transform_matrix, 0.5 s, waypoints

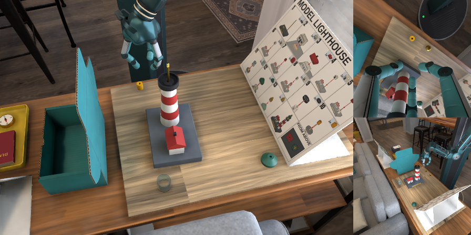R 60 -410 172, 6 -1 -100, 83 56 4, 37, tips 0 -32 153, 21 12 152, -21 12 153. Base. Camera 343 -1026 792, -18 57 -80, 96 29 -1
matrix: -0.561 0.826 0.058 0.060 0.827 0.562 -0.013 -0.410 -0.043 0.041 -0.998 0.172; gripper: 0.037; thumb: 0.000 -0.032 0.153; index: 0.021 0.012 0.152; middle: -0.021 0.012 0.153
base: 0.000 0.000 0.000

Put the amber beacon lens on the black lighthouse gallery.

matrix: -0.410 0.912 0.001 0.013 0.912 0.410 0.005 -0.385 0.004 0.003 -1.000 0.102; gripper: 0.017; thumb: 0.000 -0.018 0.149; index: 0.010 0.006 0.148; middle: -0.010 0.006 0.148
base: 0.000 0.000 -0.001
